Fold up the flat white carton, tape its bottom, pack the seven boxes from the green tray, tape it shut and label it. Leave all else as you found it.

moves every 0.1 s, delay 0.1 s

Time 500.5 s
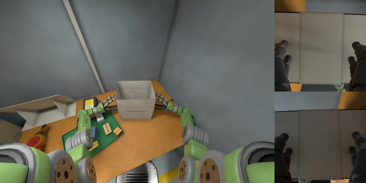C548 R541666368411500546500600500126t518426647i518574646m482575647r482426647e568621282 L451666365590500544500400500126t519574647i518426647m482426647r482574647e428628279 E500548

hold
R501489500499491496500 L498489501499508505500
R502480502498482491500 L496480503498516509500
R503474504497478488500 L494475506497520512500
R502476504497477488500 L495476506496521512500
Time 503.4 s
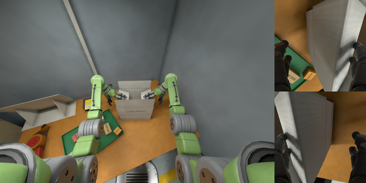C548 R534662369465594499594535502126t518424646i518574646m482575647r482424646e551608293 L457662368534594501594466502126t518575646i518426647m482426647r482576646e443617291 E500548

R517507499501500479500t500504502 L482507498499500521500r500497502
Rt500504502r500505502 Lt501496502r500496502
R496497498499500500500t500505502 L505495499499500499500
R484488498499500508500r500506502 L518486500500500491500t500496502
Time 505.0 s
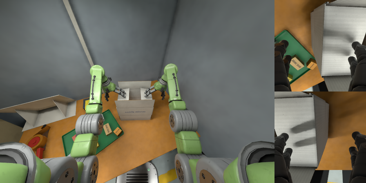C548 R535646369473596499596527502126t519426647i518574646m482575647r482426647e549600293 L456646367527596500596473502126t519574647i518426647m482426647r482574647e445606292 E500548

R499499499500498499500 L501491503512503499500t500490500i500510500m500510500r500491500
R498499498500498499500 L503486506513503499500t500489500i500512500m500512500r500489500
R496497497500498499500 L504481510510502500500t500490500i500511500m500511500r500489500
R493494496500498499500 L506477513510501501500t500493500i500511500m500511500r500489500
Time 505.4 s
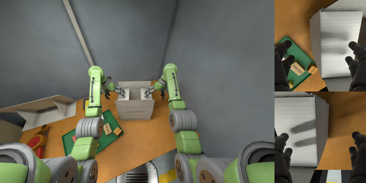C548 R534646369474596499596526503126t519426647i518574646m482575647r482426647e549600293 L457644369528595510596472496118t519567647i518433647m482433647r482567647e445609289 E500548

R489491496499498499500 L506475515511501501500t500494500i500511500m500511500r500489500
R483488494499497500500 L507474516512503501500t500495500i500511500m500511500r500489500
R479486493499497500500 L507474516513504501500t500494500i500511500m500511500r500489500
R475487493499498498500 L507475515515505502500t500493500i500511500m500511500r500489500
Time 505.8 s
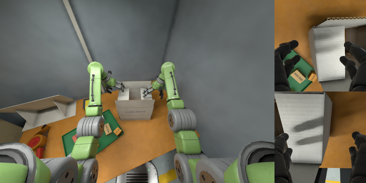C548 R530643367475597497596526507126t519426647i518574646m482575647r482426647e547597293 L459633376528593525596474489093t519556647i518448647m482448647r482552647e446608290 E500548

R472489494499498497500 L507475515516506502500t500492500i500511500m500511500r500489500
R470494494500499495500 L508475516517505502500t500492500i500511500m500511500r500489500
R470499495500500494500 L509476517517504502500t500491500i500512500m500512500r500488500
R471501495500499494500 L510477516517503502500t500491500i500512500m500512500r500488500
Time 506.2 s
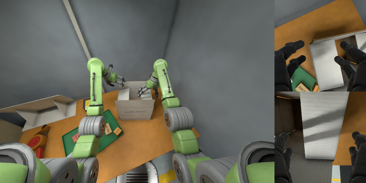C548 R519639365479598496597521509126t519426647i518574646m482575647r482426647e541594293 L462623384528586543595481477071t519548647i518461647m482461647r482540647e447610291 E500548

R474501494499498494500 L511478516516502501500t500491500i500512500m500512500r500487500
R477501491499498494500 L511481514515501501500t500489500i500513500m500513500r500487500
R480500489499497495500e486501500 L510483511514501501500t500488500i500511500m500507500r500489500e504506496
R481499486499495495500 L508487509514501502500t500487499i500506499m500506499r500494499e504510492
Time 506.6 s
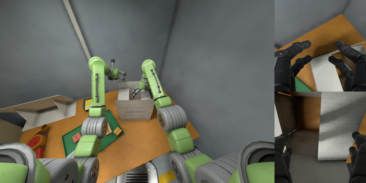C548 R508640363488599494599512511126t519426647i518574646m482575647r482426647e534592293 L467614391528575560595489470046t519536647i518475647m482475647r482525647e449613291 E500548

R482500484498494495500 L507490507515500502500t500487499i500504499m500504499r500496499e504512491
R485504486498494494500 L505497504513500502500t500497498i500506498m500507498r500494498e503515489
R489508489498495495500 L503502502510500502500t500494498i500513496m500514496r500488496
R494512494498497497500 L502506501506500501500t500497500i500500501m500501500r500500501
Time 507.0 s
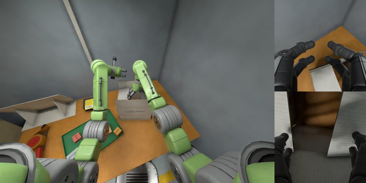C548 R500639358497600491598505518126t519426647i518574646m482575647r482426647e529591292 L470608395527562573595497468024t519522646i518482646m482481646r482518646e451616288 E500548

R499513498 L501507500t500496500i500502500m500502500r500498500
R501512499 L501506499t500491498i500508497m500508497r500491497
R502512498 L500505498t500499501i500496501m500496502r500504501
R501511499 L501504498m500494502
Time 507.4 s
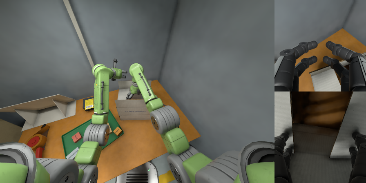C548 R499644357500599489598502521126t519426647i518574646m482575647r482426647e527593292 L470611396526559577595500468013t519517645i518488645m482488645r482512645e451619285 E500548

R501511499t499500500 L500504499
R501507499
L500501499
R500500499
